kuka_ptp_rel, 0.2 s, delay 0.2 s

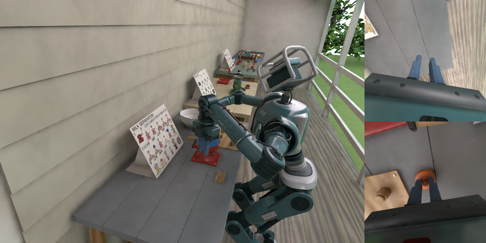R joints 81 42 -92 96 -97 84 -35, 479 -190 753, 0 -1 -100, 100 0 0, 17. L joints 147 82 -117 113 109 -113 93, 332 401 1003, 1 0 -100, -87 50 -1, 19. Torso joints 261. Base. Camera 154 1232 1497, 29 -87 -40, -94 -33 4

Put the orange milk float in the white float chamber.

R: PTP_REL {A1 0.78, A2 0.18, A3 0.42, A4 0.40, A5 0.65, A6 0.89, A7 0.10}
R: GRIP(0.0)
L: PTP_REL {A1 0.01, A2 0.05, A3 0.00, A4 0.03, A5 -0.02, A6 -0.01, A7 0.00}
